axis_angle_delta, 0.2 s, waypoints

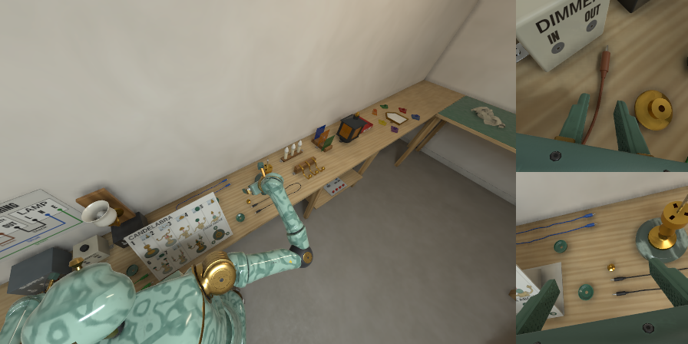R 337 -555 306, 64 1 -77, 1 -100 -1, 110. L 484 328 39, 35 -47 -81, -81 -59 0, 31. Base. Camera -97 -286 1048, 52 -35 -78, -56 -83 -1

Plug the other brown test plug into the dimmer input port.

right position: 0.0 0.0 0.0
left position: -0.1 -0.3 3.9; rotation: 0.00 0.00 1.00 4.4
base: 0.0 0.0 0.0
